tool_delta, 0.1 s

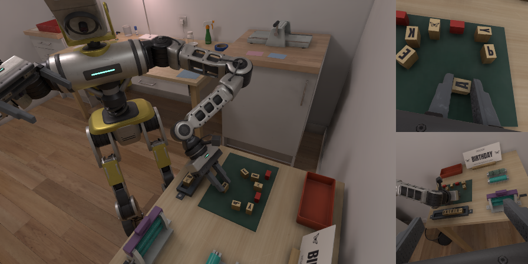R -365 244 448, 86 46 -21, -32 15 -94, 110. L 31 574 436, 55 73 -41, -60 1 -80, 25. Base. Camera 605, -5 64 77, 100 8 0

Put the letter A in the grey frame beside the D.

L500500500500500500475 B500500500
